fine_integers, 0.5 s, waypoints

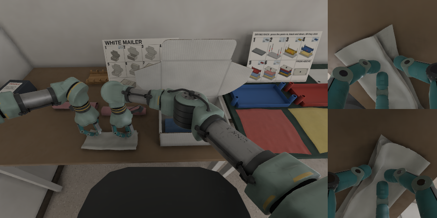R 444 180 35, -15 0 -99, -99 0 15, 17, tips 0 -26 147, 10 6 146, -10 6 146. L 450 326 36, -15 0 -99, 99 1 -15, 17, tips 0 27 147, 10 -6 146, -10 -6 147. Base. Head 0 50. Camera 104 3 625, 64 0 -77, 0 -100 0
44402,18000,3505,21465,-21384,-1574,1715,0,-2642,14673,1016,564,14643,-1006,594,14637,45049,32581,3635,-21367,-21507,1558,1742,0,2675,14657,1013,-599,14646,-1000,-591,14654,0,0,0,11,8720

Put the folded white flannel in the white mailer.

44375,17995,2083,21283,-21199,-2045,1688,0,-2603,14657,1000,567,14645,-1023,625,14627,44954,32563,2152,-21162,-21308,1996,1719,0,2743,14645,980,-595,14602,-989,-623,14642,0,10,0,7,8720
